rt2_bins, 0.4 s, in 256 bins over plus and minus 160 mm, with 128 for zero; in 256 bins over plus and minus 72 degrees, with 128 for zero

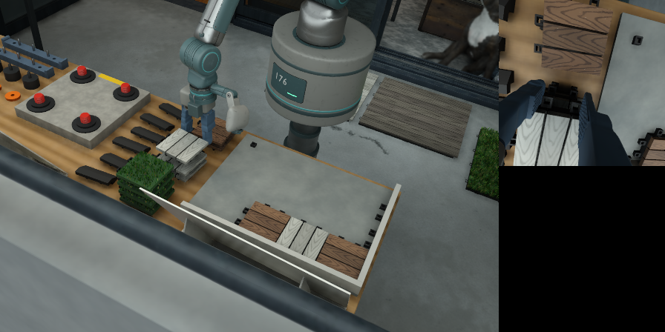R 575 68 77, -3 8 -100, -20 98 9, 56. Base. Camera 1240 804 919, -55 -48 -68, -71 70 8

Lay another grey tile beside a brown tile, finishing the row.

0 131 179 170 128 128 131 125 128 128 128
